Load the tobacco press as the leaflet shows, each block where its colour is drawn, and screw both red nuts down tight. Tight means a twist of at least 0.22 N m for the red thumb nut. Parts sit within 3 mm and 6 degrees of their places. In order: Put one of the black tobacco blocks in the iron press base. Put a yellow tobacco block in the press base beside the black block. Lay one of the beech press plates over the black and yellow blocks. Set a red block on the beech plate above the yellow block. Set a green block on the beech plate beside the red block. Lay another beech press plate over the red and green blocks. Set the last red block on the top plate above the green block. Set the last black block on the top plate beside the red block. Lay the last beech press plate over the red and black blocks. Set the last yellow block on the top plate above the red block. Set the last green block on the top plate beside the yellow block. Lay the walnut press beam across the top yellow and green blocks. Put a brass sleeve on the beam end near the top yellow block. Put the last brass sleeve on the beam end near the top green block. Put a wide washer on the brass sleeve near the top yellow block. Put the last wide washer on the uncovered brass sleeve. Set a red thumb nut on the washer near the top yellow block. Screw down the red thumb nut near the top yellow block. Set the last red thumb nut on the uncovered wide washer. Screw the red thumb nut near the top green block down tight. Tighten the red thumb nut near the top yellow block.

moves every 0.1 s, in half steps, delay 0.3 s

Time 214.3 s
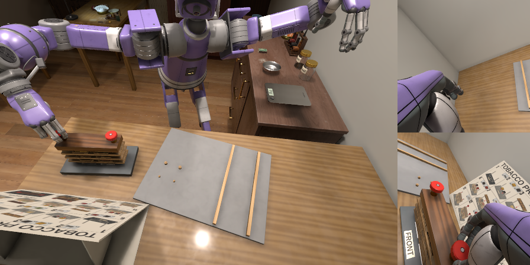C550 R401611345500600501558501419027t512525624i524567625m506567625r490540565e378576436 L598553390500600500471500596096t515512623i521394624m504394625r487393622e622558456

R498500501499570498500t511535485i497484494m500481491
R500500500499570498500r500500497
R500500500500568500500
R500500500500568500500r500501497
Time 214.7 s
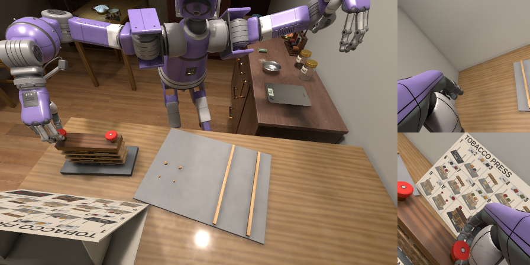C550 R401611346499600500512500401025t511526623i524566625m506566625r490540561e379572441 L599553390500600500471500596096t515512623i521394624m504394625r487393622e622558456

R500500500500570500500e500502457
R500500500500572500500
R500498500500572500500t511535485m498480491r500501499
R500500500500570500500
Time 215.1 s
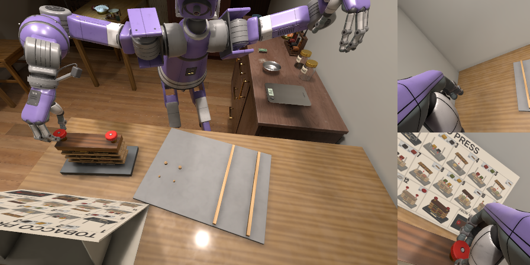C550 R401611346499600500468500405025t512527623i524566625m507567625r490541558e379569438 L599553390500600500471500596096t515512623i521394624m504394625r487393622e622558456

R499500498499564498500
R499498498500542500500t511535485r499501499
hold
R500500500
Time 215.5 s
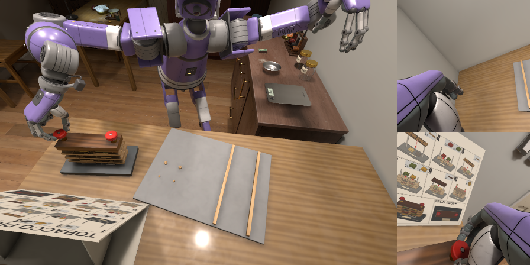C550 R401611346499600500426499433025t513526624i524566625m506566625r490542556e379571426 L599553390500600500471500596096t515512623i521394624m504394625r487393622e622558456

hold
hold
R500498500499506498500
R500498500499510498500
